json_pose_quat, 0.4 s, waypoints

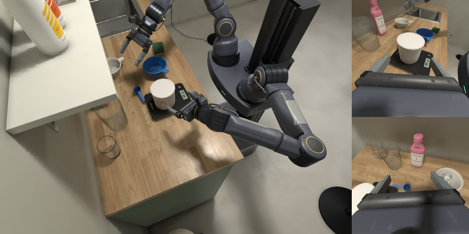R 591 -149 210, 76 29 -58, 36 -93 0, 110. L 455 139 147, 31 -85 -42, -94 -34 0, 110. Camera 615 618 851, -14 -50 -85, -93 36 -6
{"right": {"position": [0.591, -0.149, 0.210], "rotation": [0.083, -0.873, -0.162, -0.453], "gripper": 0.110}, "left": {"position": [0.455, 0.139, 0.147], "rotation": [0.311, 0.689, -0.483, 0.442], "gripper": 0.110}}

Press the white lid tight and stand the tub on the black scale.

{"done": true}
